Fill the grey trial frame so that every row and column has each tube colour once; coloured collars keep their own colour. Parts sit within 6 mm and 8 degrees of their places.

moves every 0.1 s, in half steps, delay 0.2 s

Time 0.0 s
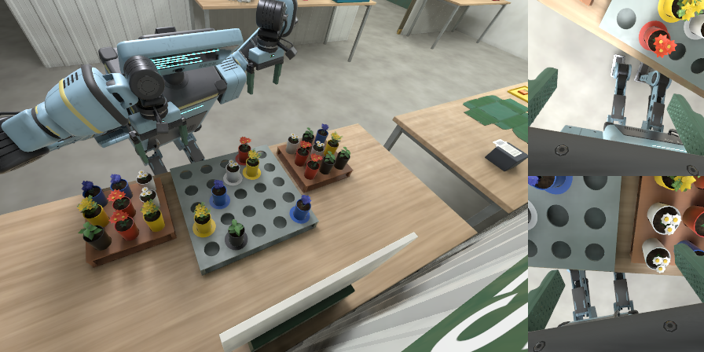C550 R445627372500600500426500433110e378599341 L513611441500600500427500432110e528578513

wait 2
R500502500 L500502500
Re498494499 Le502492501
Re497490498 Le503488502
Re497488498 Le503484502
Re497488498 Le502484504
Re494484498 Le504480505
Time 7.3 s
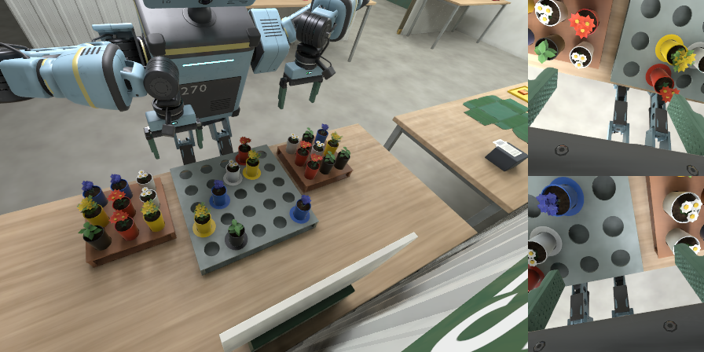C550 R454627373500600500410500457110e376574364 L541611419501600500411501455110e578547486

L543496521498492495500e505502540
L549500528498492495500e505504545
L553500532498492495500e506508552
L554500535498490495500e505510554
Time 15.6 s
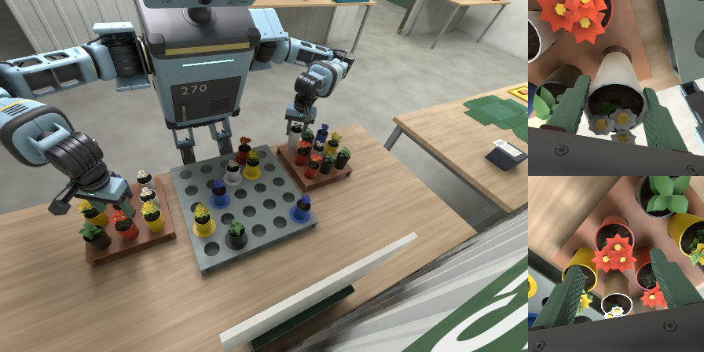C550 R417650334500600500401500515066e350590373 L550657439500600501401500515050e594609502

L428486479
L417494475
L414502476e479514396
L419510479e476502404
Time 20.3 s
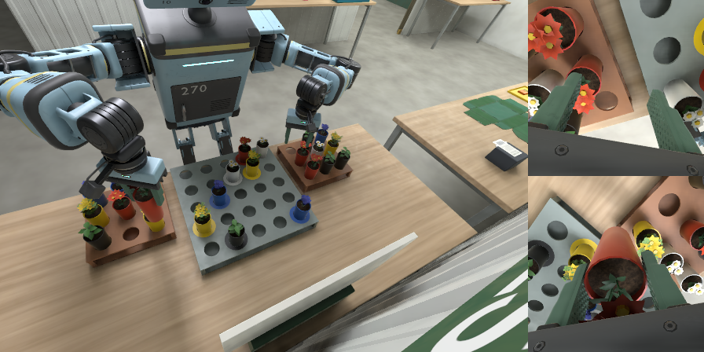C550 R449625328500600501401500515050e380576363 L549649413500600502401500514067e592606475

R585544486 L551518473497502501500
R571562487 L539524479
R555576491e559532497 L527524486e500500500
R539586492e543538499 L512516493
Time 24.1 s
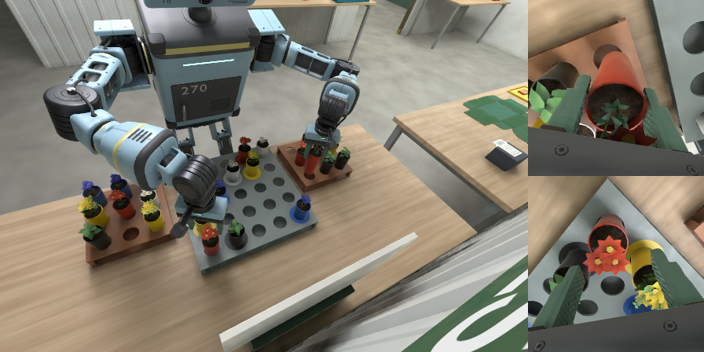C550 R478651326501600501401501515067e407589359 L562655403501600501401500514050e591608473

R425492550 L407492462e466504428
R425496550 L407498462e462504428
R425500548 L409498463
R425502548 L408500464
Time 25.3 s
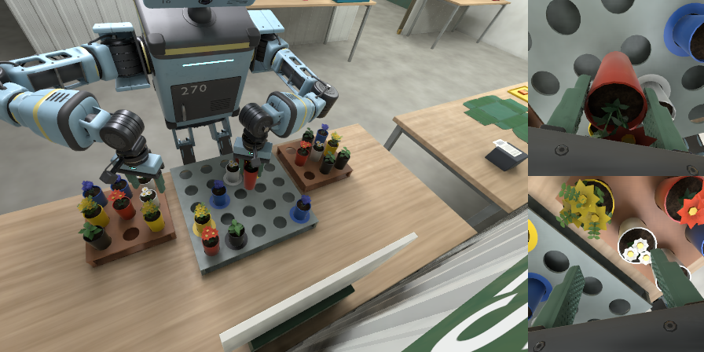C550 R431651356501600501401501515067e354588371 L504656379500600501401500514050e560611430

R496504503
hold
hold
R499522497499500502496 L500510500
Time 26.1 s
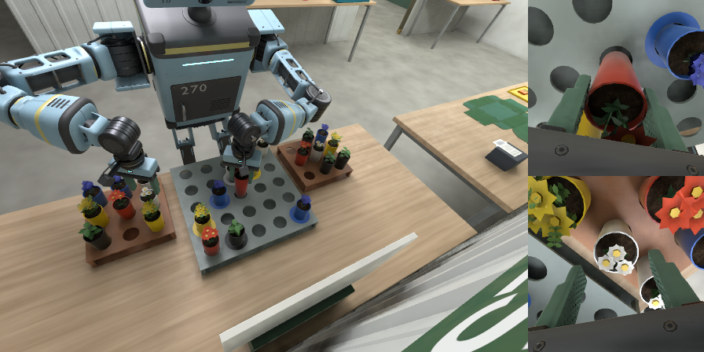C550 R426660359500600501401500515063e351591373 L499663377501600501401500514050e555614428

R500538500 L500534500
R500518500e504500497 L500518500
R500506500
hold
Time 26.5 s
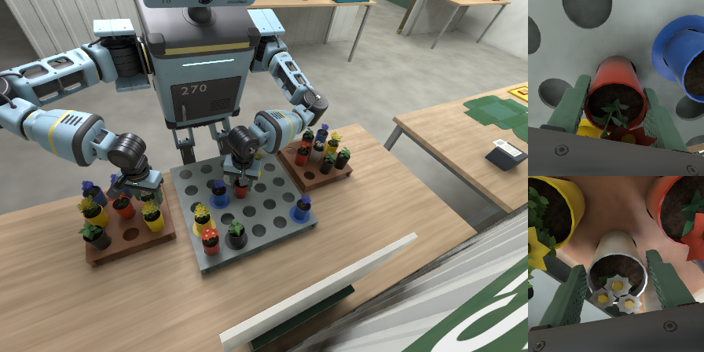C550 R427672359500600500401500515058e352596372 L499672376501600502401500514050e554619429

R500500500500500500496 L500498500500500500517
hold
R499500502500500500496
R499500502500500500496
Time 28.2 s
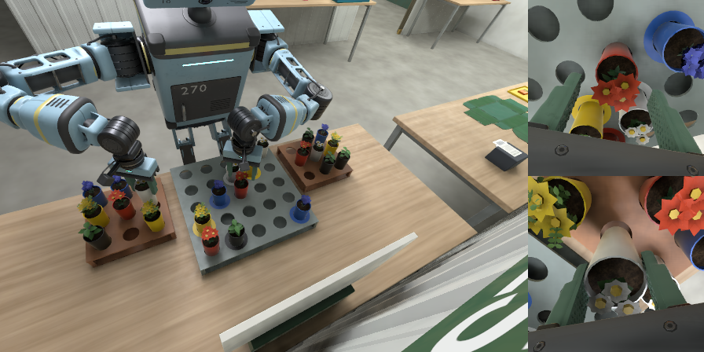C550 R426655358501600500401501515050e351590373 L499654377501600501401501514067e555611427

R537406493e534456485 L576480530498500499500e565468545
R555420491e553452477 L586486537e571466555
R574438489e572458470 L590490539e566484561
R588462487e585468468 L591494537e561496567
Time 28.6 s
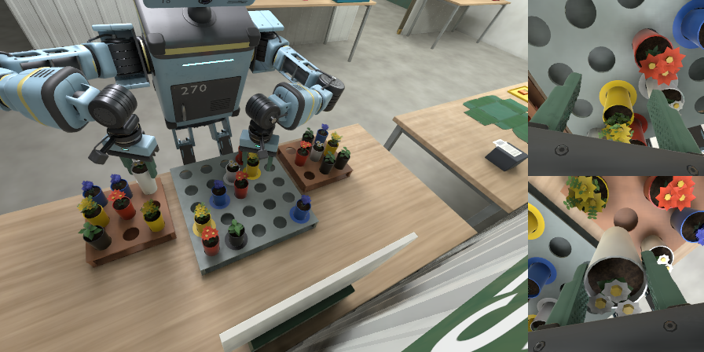C550 R433635358501600500401501515050e354582372 L513648382501600501401501515067e565605433

R596480485e591478468 L589494536
R598494485e595484473 L589498536
R598500485e597488478 L591500537
R598504485 L591500537
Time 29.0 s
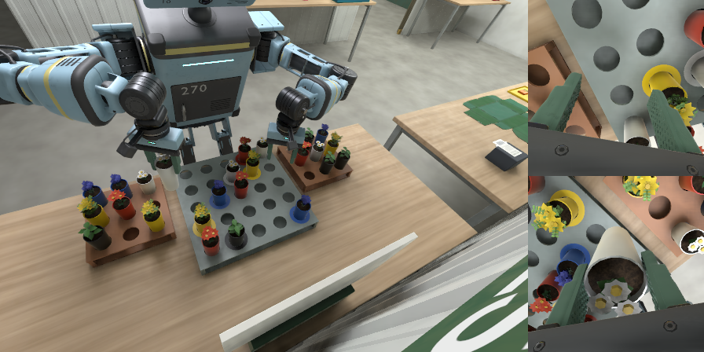C550 R453627355500600501401500515050e372575365 L533647391501600501401501515067e579603448

R597510487 L588502538
R596520486 L588504538
R591532486 L589506536
R575550487 L589508536
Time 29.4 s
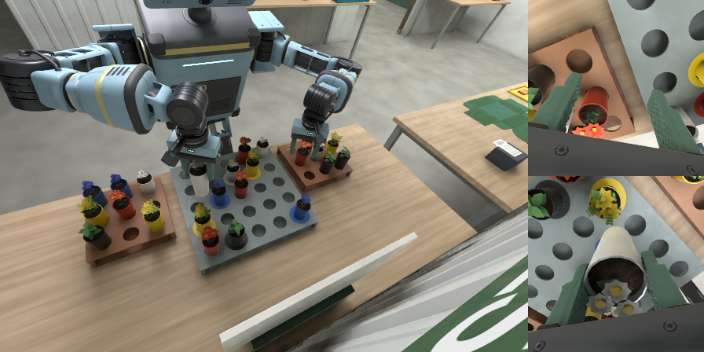C550 R474629352500600501401500515050e394574361 L553647400501600501401500515067e588603464

R555568491 L587510536498500499500e517494566
R527584495 L582516533e513494560
R505590498e513538495 L574520531
R496584498 L557528525
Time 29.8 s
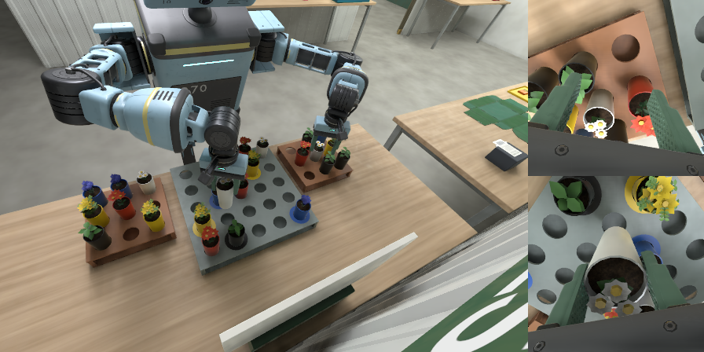C550 R490642350500600501401500515050e411580361 L573649408501600500401501515067e593603479

R498566499 L539530517
R498540499 L520524510
R500510500
R500498500
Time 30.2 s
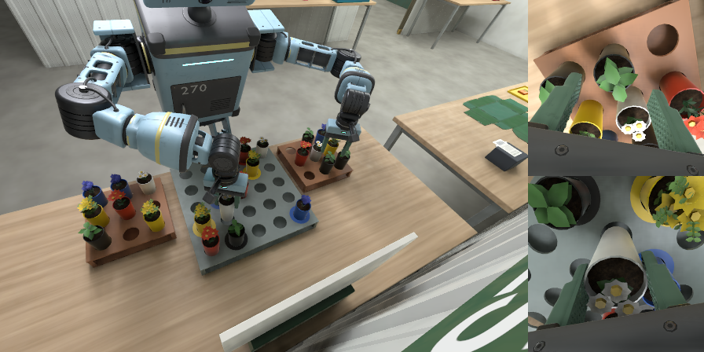C550 R490659350500600501401500515050e413588360 L584655413501600501401501515067e594603488

hold
hold
hold
R499510502 L498522499500500500496
R500526504 L498546499502500501500
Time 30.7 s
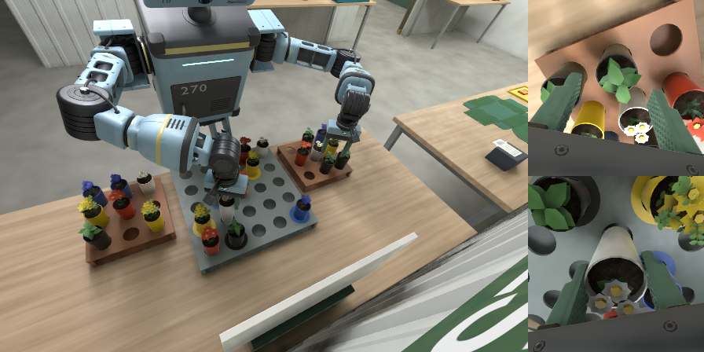C550 R490659350501600500401501515050e414589360 L584656413501600501401501515067e594603489

R500546504 L500562500502500501496
R501556503 L500564500
R500550500 L500556500
R500534500 L502540501
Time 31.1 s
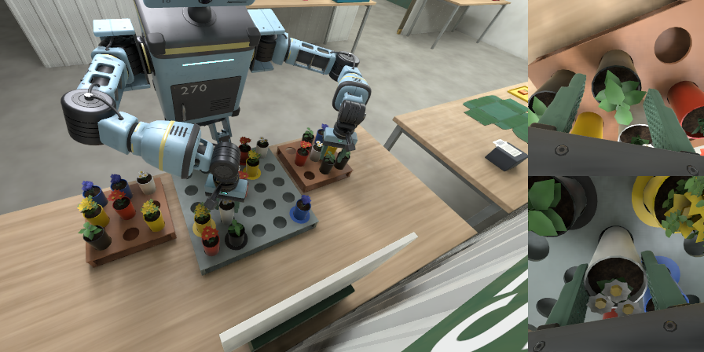C550 R490666351501600500401500515050e414592360 L584666413501600502401500515059e594606488

R500516500 L500520500
hold
hold
R500502500502502501517 L500500500500500500496
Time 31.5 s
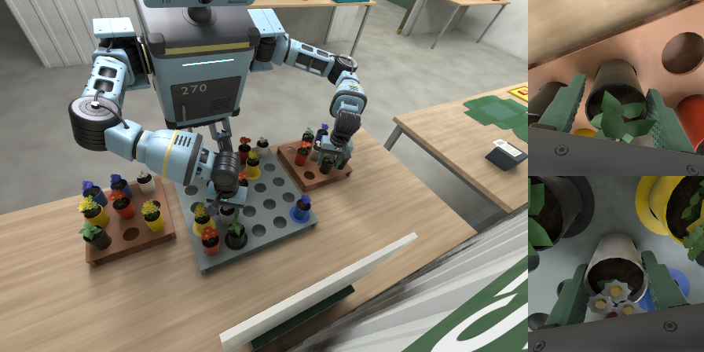C550 R490673351501600500401501515050e415597360 L584673413501600501401500515059e593610488

hold
R500502500500500500500 L500500500500500500496
L500498500500500500496
L500498500500500500496
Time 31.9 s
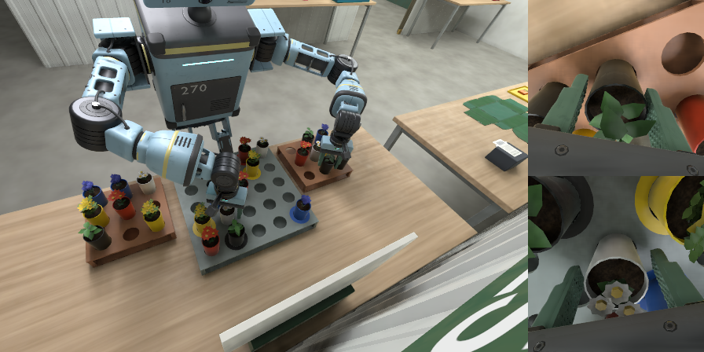C550 R490673351501600501401500516067e415597360 L584673413501600501401500515053e593610488

L500500500500500500496
hold
L500500500500500500496
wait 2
R500470500 L502476501
R500438500 L501450503
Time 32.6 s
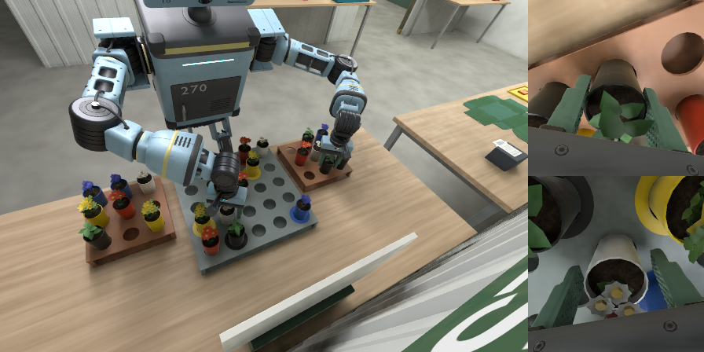C550 R490673351501600501401501516067e415597360 L584673413501600501401500515050e593610488

R500414500 L500426500
R496410503e490448502 L496420500
R484430506 L485428490
R468460511 L468448478e499482470
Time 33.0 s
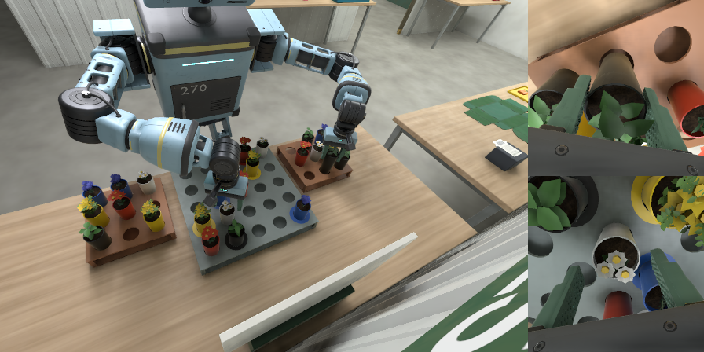C550 R490659351501600500401501516067e414591360 L584661413501600501401501515050e594607489

R447478519 L442464459e494486448
R428482525 L421470444
R419486530 L412478438
R415492532 L410488439499500502500
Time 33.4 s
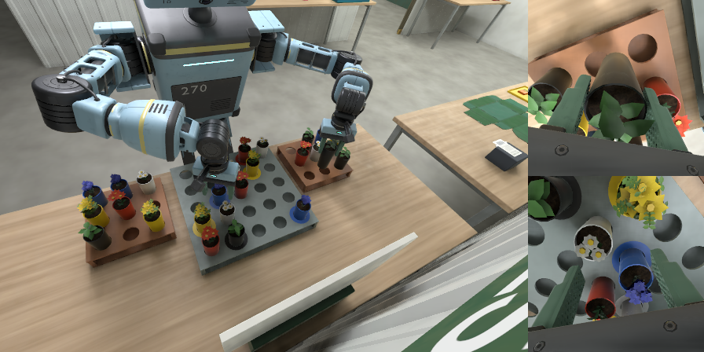C550 R481650354501600500401501516067e406584359 L575651406501600501401500515050e594603482

R415496532 L410492439
R415498532 L411494437e461498415
R414500531 L411496437e457494415
R414500531e415498523 L409498436e450498416
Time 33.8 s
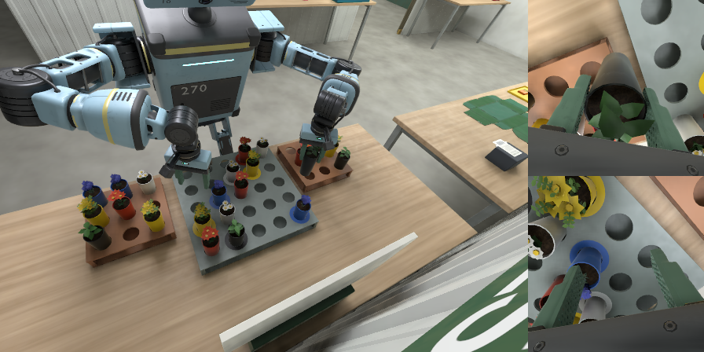C550 R462648361501600500401501516067e387582360 L555648392500600501401500515050e588604463

R414502531502500501500e415502528 L410504438e442502418
R416500531e415508534 L411502437e437498423
R415508532e415514539 L411508437e431502427
R418510531 L412512439500500500500e427504431
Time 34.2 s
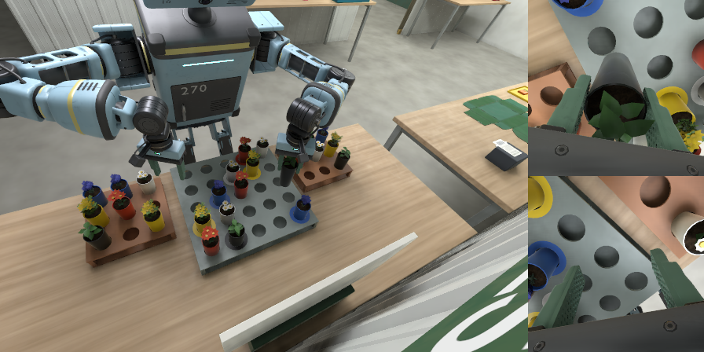C550 R443648368501600500401501516067e367582365 L535648378500600501401500515050e577603444

R423512530 L412518439e421504437
R430518526 L417530442e419508443
R447522519 L437540456
R464526514 L460546472
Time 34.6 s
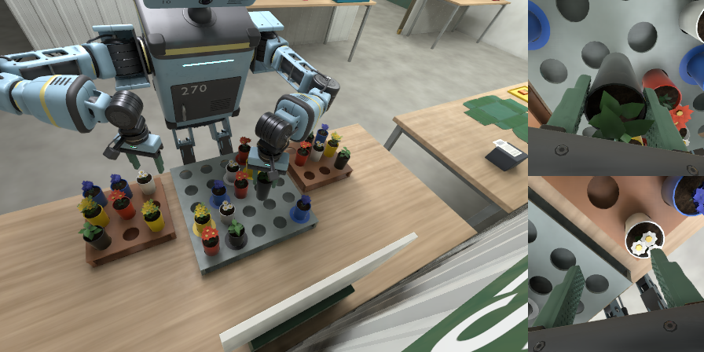C550 R425651374501600501401501516067e349586375 L515652364500600501401500515050e560604429

R483518507 L485530486
R496506503 L497510496
hold
hold
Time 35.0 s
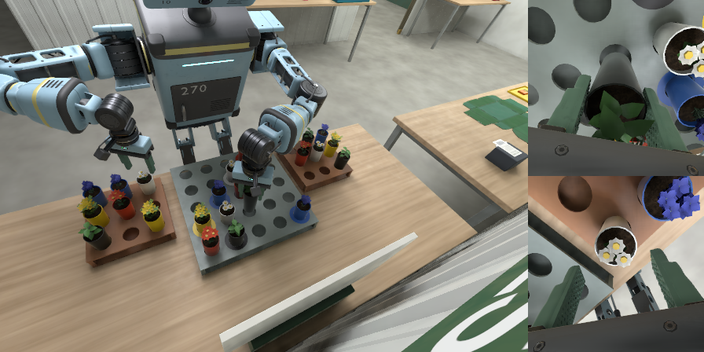C550 R418655376501600501401501516067e341591381 L507659359501600501401500515050e549607423

R499522497500500500496 L501512498
R498546495 L502528496501500498500
R497560496500500500496 L501544498
R498564499 L500552500
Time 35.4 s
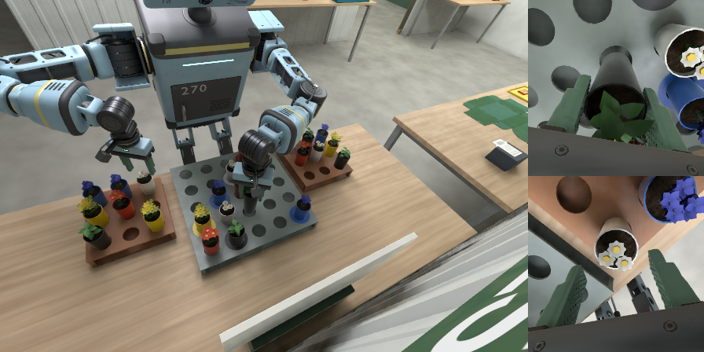C550 R418658376500600501401500516063e341591381 L507661358501600501401500515050e549608423

R500556500 L498548499
R500538500 L500534500
R500520500 L500518500
hold
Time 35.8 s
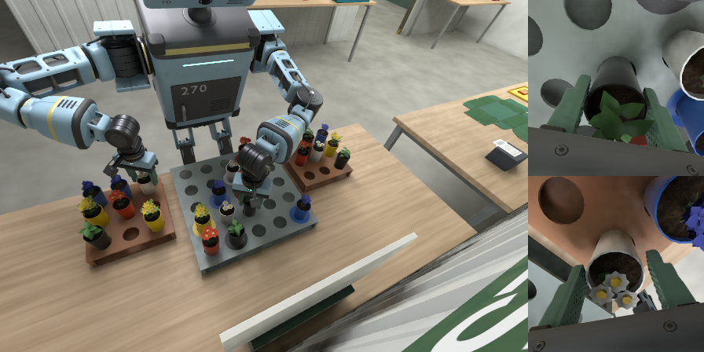C550 R418671376500600501401500516059e342596379 L508672358501600501401501515050e548613423

hold
R500498500500500500496 L499498502500498500517
hold
R500500500500500500496 L500500500
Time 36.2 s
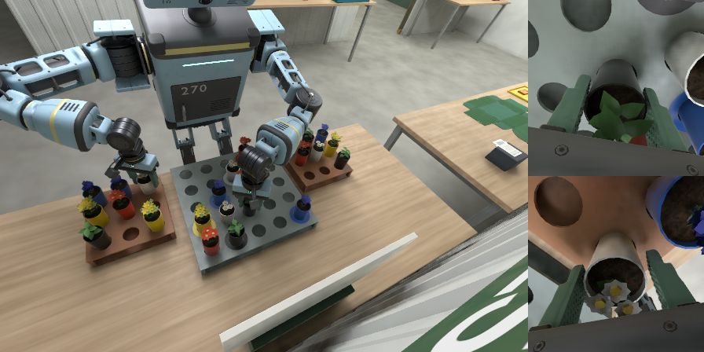C550 R418673376501600501401501516059e343596379 L508673358501600501401501515050e547614423

R500500500500500500496
hold
R500500500500500500496
hold
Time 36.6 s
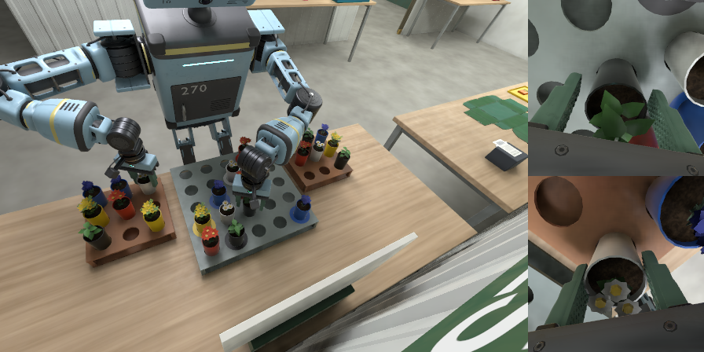C550 R418673376501600501401501516051e343596379 L507673358501600501401501514067e547614423

hold
hold
R500500500500500500496
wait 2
R500478500e499486502 L500470500
R500452500 L500440500
R500428500 L500414500e507450495
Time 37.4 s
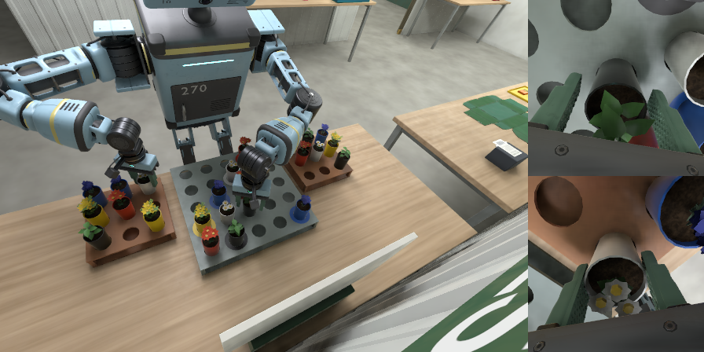C550 R418672376500600501401500516050e343596379 L507673358501600501401501514067e547614423

R502420501 L503408504
R513438495 L515428519
R525468490 L531460537
R538482485 L550478558500502500500
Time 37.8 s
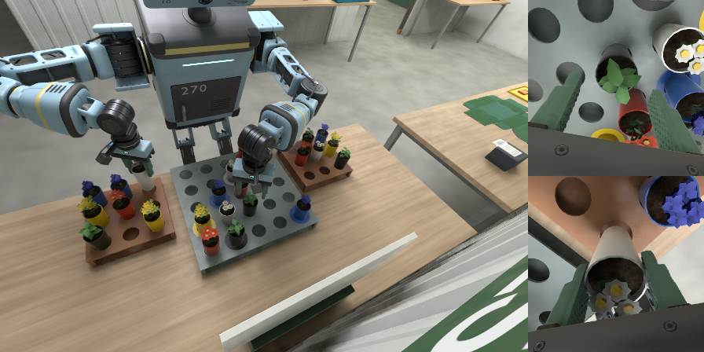C550 R418657376501600500401501516050e341592381 L508654359501600501401501514067e549605422

R549486481 L564484575
R559490480 L568490584e585500568
R565492476 L570494585e578498573
R568494475 L570498585e573502580
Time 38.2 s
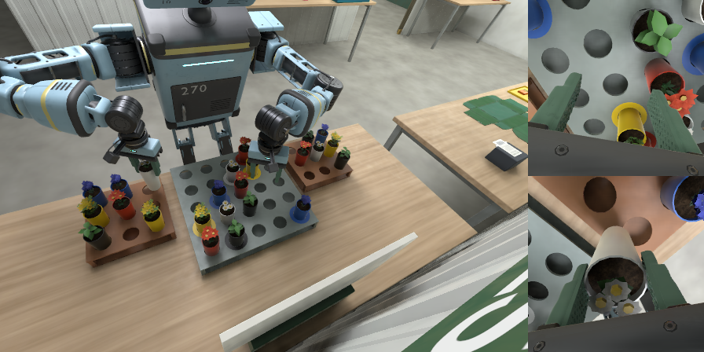C550 R427653372500600501401500516050e348588375 L519649373501600500401501515067e563604431

R568496475 L568500584e566502583
R565500476 L567504586e562502588
R565502476 L568502584
R563506475 L568504584
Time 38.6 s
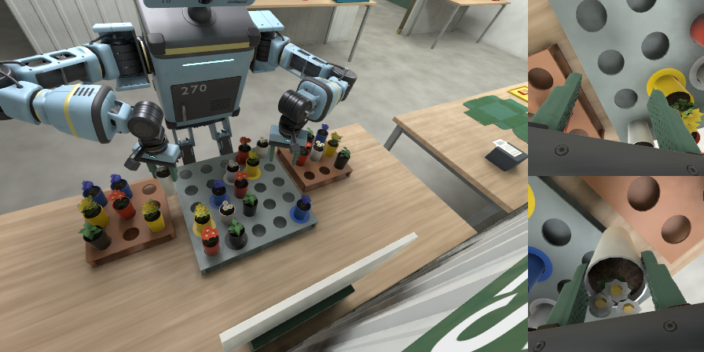C550 R442652367500600501401500516050e363585366 L534649392501600500401501515067e580604449

R560508478e562492483 L569508582
R553514481e558500486 L567514581
R545516484e550508489 L560518573
R533522487e539508492 L545524558
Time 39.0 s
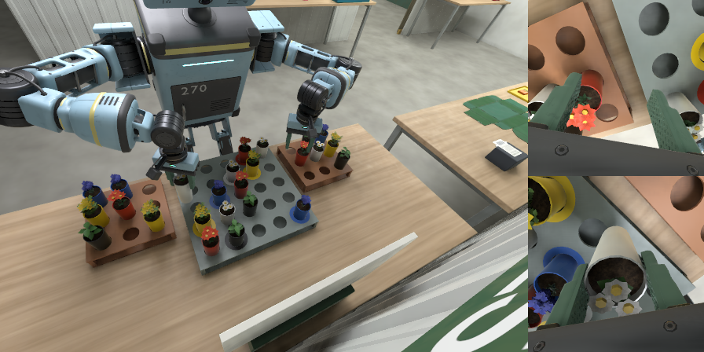C550 R456654362500600501401500516050e378584361 L550650410501600501401501515067e591604471

R521522488498500499500e527508495 L531528537
R510514494 L515520519
R503506499
hold
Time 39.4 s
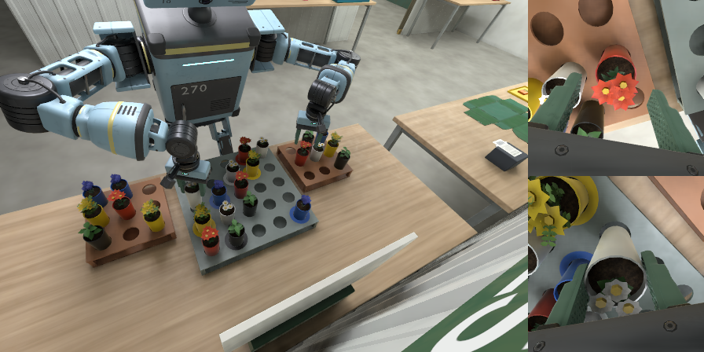C550 R463659360500600500401500515050e386586360 L559655422501600501401500515067e594604488

hold
R499510502 L498522499498500499496
R500526504502498501500 L497546501
R500544504 L497562501500498500496
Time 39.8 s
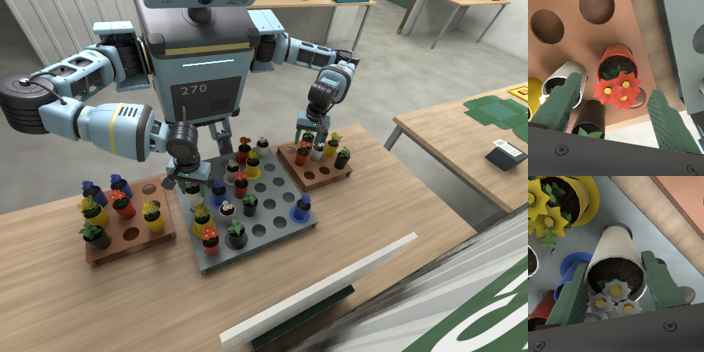C550 R463659359501600500401501516050e387586359 L559656422501600501401501515066e594605489

R500552500 L501564498
R500548500 L500556500
R500536500 L498540499
R500518500 L498520499499500502500
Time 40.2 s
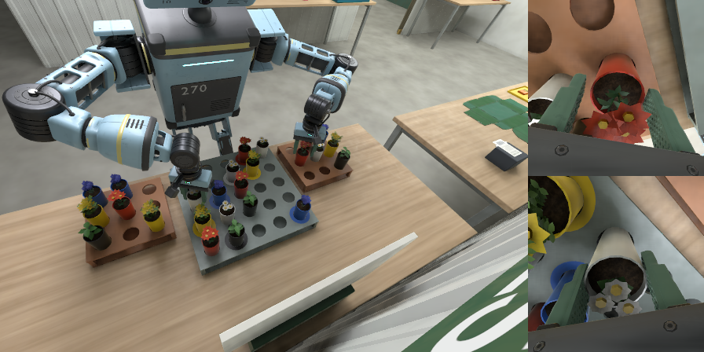C550 R463669360500600501401500515050e388591359 L559669422501600501401501514058e594609490

hold
hold
R500502500500500500517 L500500500500500500496
hold
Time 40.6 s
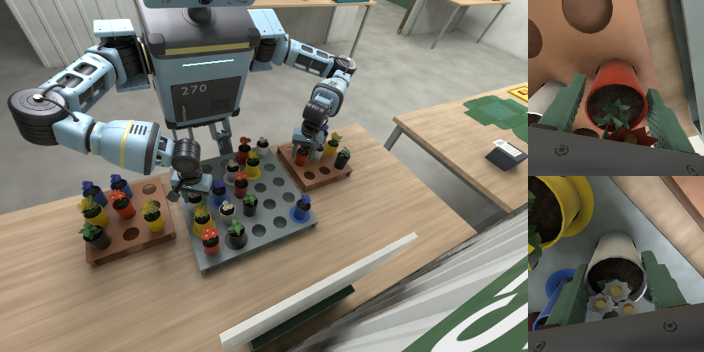C550 R463672360500600501401500515050e389594359 L558673422500600500401500514058e593611490

hold
hold
hold
hold
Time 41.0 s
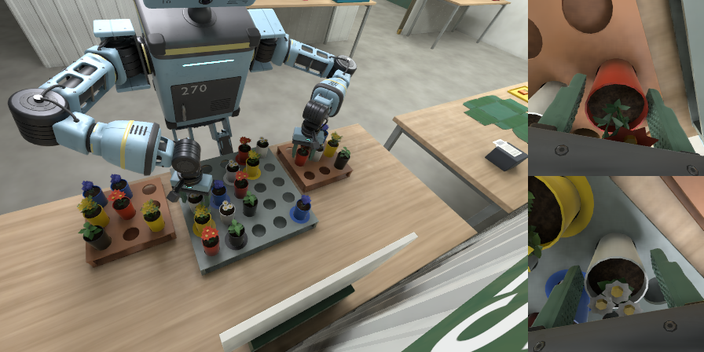C550 R463673360500600501401500515067e389594359 L558673422500600501401500514058e593611490

L500500500500500500496
hold
L500500500500500500496
hold
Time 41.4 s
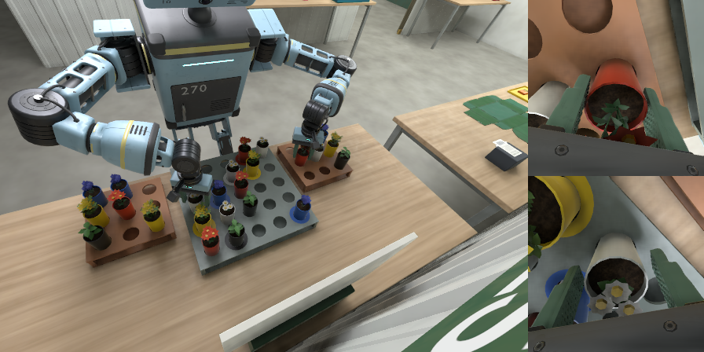C550 R463673360500600501401500515067e389594359 L558673422500600501401500514050e593611490

L500500500500500500496
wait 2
R500470500 L502476501
R500438500 L502450501
R500414500e488454506 L500428500e504468497
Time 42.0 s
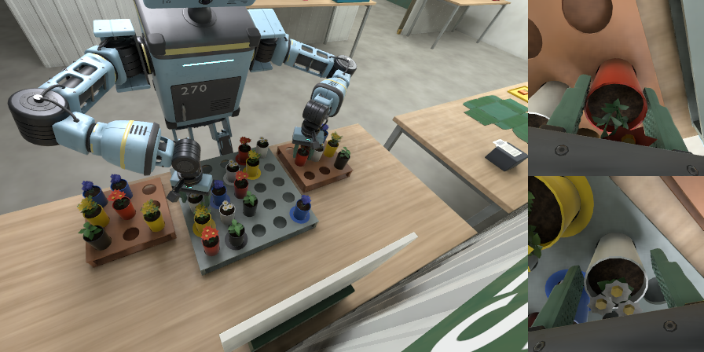C550 R463672360500600501401500515067e389594359 L558673422500600501401500514050e593611490

R496410500e486452506 L496420498e503466493
R481428498e471466508 L494434484
R461456494e457482510 L490462466
R433474487e430490517 L480478439
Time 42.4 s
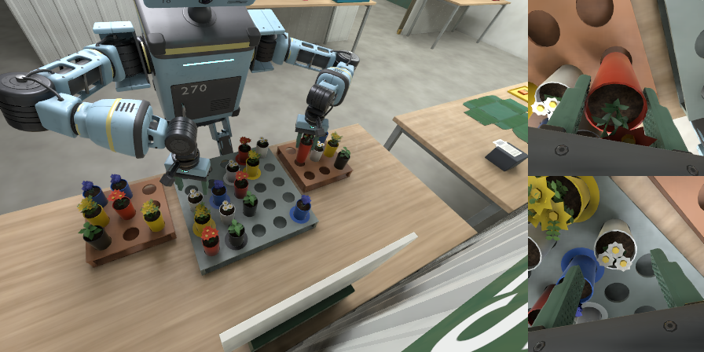C550 R462654360501600501401501515067e386585360 L558657421500600500401500514050e594606489

R408484484e407498526 L472484420
R395492483e399510533 L468490411
R395496483e400512541 L468494409
R397500483500502500500e408512547 L470502410
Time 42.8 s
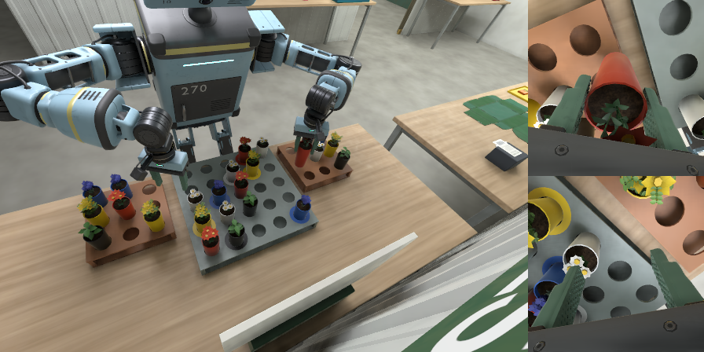C550 R446648357501600501401500515067e371583364 L554653407500600501401500514050e592605476

R397504483 L470504410
R399512484 L470510414
R407522486 L475518423500502500500
R432528489 L483524443
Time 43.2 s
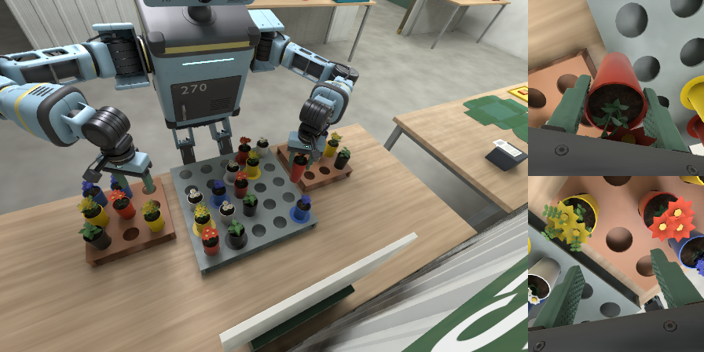C550 R423649353501600501401501516067e350586374 L547653387500600501401500514050e584605456

R457532492 L490530466
R479520497 L496522485
hold
hold
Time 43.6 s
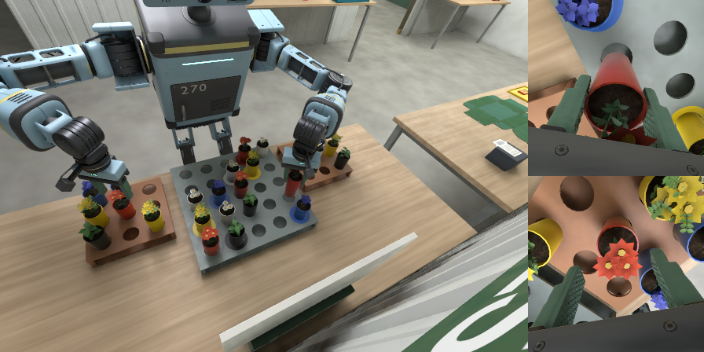C550 R409655351501600501401501515067e339591383 L543659376501600501401501515050e576608445

hold
R501522498500500500496 L500512500
R502546496 L500526500500498500500
R501562498500500500496 L501544498
R500566500498500499496 L501552498
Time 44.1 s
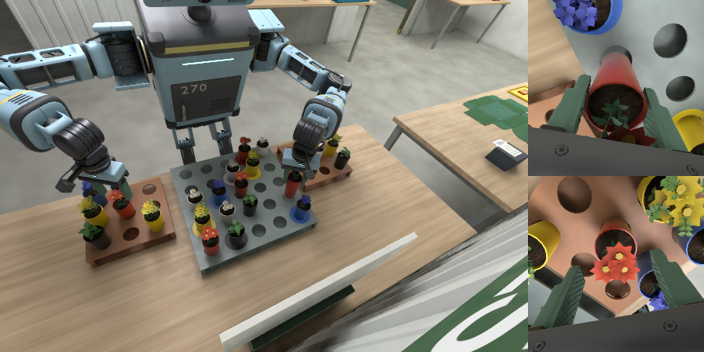C550 R409657350501600500401501515066e339592383 L543660376501600501401500515050e576609445

R500556500 L499550502
R500538500 L500536500
R500520500 L500518500
hold
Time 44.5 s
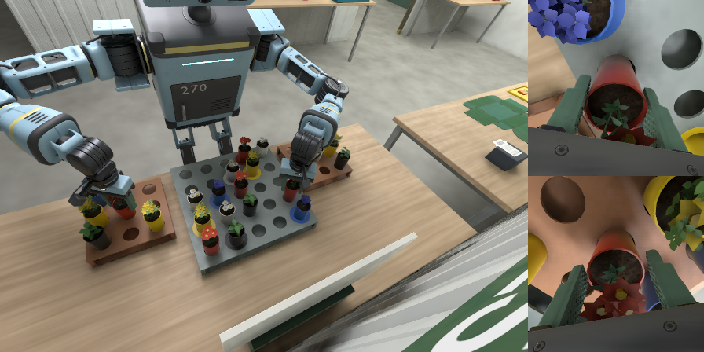C550 R409670350501600500401501515059e340595382 L543671376501600501401501514050e575614446

hold
R500498500500500500496 L500500500500500500517
hold
R500500500500500500496
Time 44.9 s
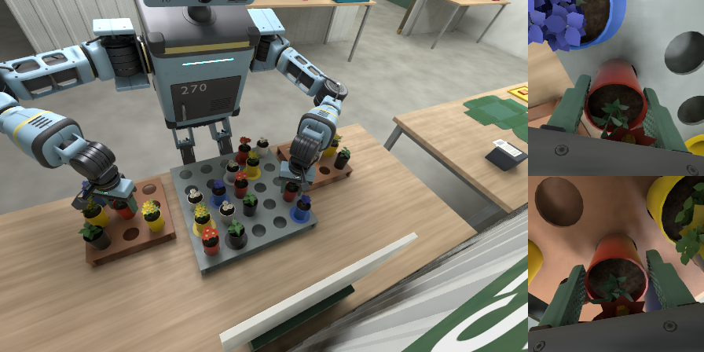C550 R409673350501600500401501515059e340596381 L543673376501600501401501514050e575615446

hold
R500500500500500500496
hold
R500500500500500500496
